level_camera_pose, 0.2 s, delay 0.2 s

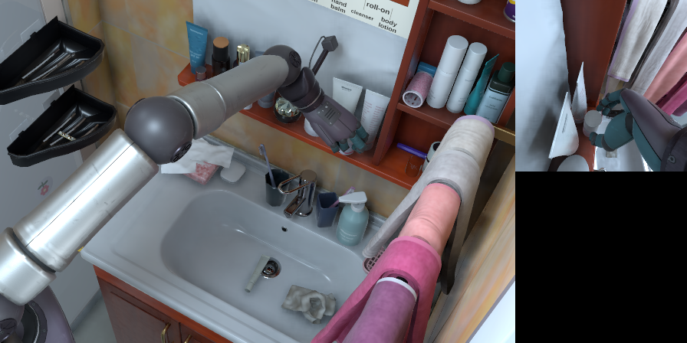R 230 1065 896, 29 91 29, 71 0 -70, 43, tips 15 18 124, 24 76 126, 6 75 125, -10 40 66, -21 39 60. Camera 1542, 3 80 60, 100 -4 0
R558766474529591529571500430043t500500500i500500500m500500500r500500500l500500500

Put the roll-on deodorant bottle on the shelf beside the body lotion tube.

R543756457522593530572506431043m500501500
